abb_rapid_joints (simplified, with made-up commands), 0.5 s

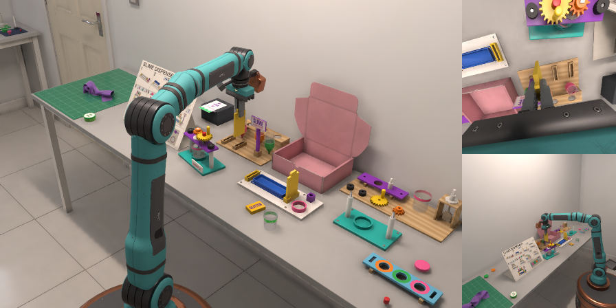R joints -17 5 89 0 86 17, 680 194 1012, 0 1 -100, -1 100 1, 7. Base. Camera -519 -999 1838, 60 62 -51, 72 -69 0
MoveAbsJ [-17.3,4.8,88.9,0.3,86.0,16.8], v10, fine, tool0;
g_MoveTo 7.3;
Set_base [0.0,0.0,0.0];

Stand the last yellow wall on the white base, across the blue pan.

MoveAbsJ [-6.3,-3.9,103.0,0.1,80.7,5.9], v300, fine, tool0;
g_MoveTo 0.3;
